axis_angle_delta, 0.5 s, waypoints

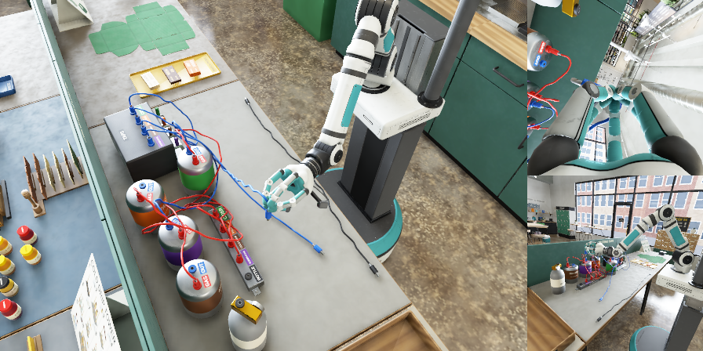R 700 372 399, 94 34 0, 16 -44 88, 7, tips 0 -11 146, 5 -2 142, 8 8 145, -8 9 145, -13 -3 145. Base. Camera 1008 910 1285, -30 -56 -78, -88 47 0

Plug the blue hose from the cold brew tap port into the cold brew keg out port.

position: 6.4 1.1 4.0; gripper: 1.0; thumb: 0.0 1.8 -1.3; index: -1.8 0.6 -1.5; middle: -1.7 -2.0 -1.9; ring: 1.7 -2.1 -1.9; little: 2.5 0.7 -1.8
base: 0.0 0.0 0.0
